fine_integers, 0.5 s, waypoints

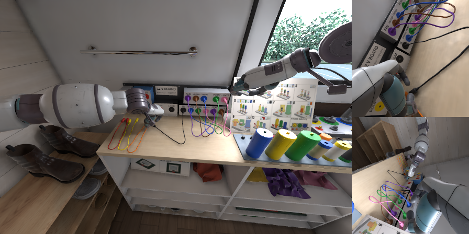R 708 -280 252, 64 -6 -77, 9 100 -1, 14, tips 24 34 133, 26 82 136, 9 54 93. L 805 134 24, 24 30 -92, -79 62 -1, 14, tips 25 -34 134, 26 -82 135, 9 -55 93. Base. Head 0 35. Camera 263 0 453, 81 0 -58, 0 -100 0
70763,-27961,25227,997,24472,-503,1364,2421,3391,13271,2563,8206,13557,890,5384,9274,80482,13358,2359,-12180,24932,2369,1391,2453,-3425,13370,2572,-8238,13524,896,-5473,9268,0,0,0,-17,6194

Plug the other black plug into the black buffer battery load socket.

70776,-27952,25218,998,24474,-508,1379,2427,3345,13337,2557,8211,13554,891,5385,9285,80375,13342,-771,-13008,26860,1076,1356,2458,-3431,13370,2575,-8169,13532,897,-5474,9279,-6,5,1,-13,6196
